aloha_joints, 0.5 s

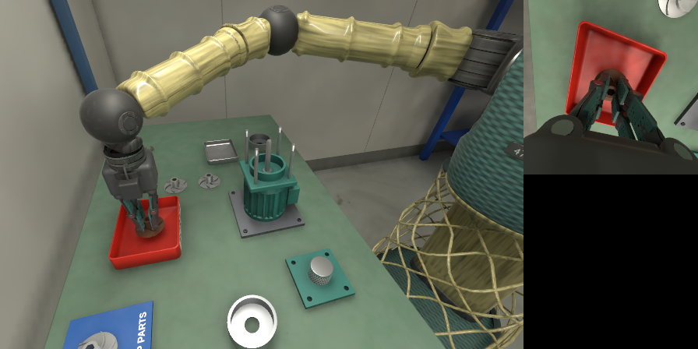R joints 95 38 76 73 -83 -80 -48, 914 -285 819, 0 0 -100, -99 15 0, 15. Torso joints 550. Camera 869 151 1234, -37 -70 -61, -90 43 5
[1.660, 0.670, 1.318, 1.276, -1.443, -1.402, -0.833, 0.14, 0.550]

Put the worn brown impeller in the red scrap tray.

[1.625, 0.670, 1.328, 1.272, -1.466, -1.381, -0.832, 0.00, 0.550]
